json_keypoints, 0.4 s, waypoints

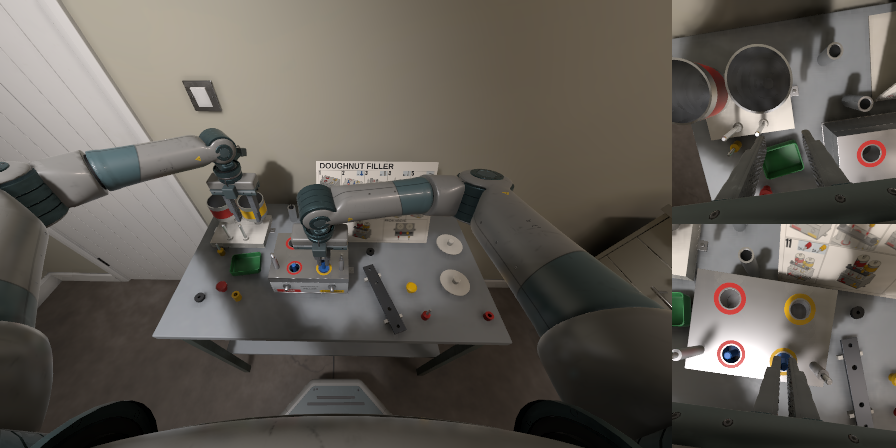R 482 37 142, 15 0 -99, -2 -100 0, 10. L 644 293 152, 0 0 -100, -2 -100 0, 54. Base. Head 0 49. Camera 135 2 703, 66 0 -75, 0 -100 0
{"right": {"points": [464.5, 37.7, 260.5, 482.6, 52.5, 141.9, 482.0, 22.0, 141.9]}, "left": {"points": [644.1, 292.7, 272.1, 643.8, 255.4, 152.2, 645.2, 329.7, 152.1]}, "base": [0.0, 0.0, 0.000], "head": [-0.001, 0.850]}

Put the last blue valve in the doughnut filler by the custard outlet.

{"right": {"points": [464.5, 37.6, 236.5, 482.5, 47.2, 117.8, 482.2, 27.2, 117.9]}, "left": {"points": [644.2, 292.6, 272.0, 643.8, 255.4, 152.1, 645.3, 329.7, 152.0]}, "base": [-0.1, -0.1, 0.000], "head": [-0.003, 0.849]}
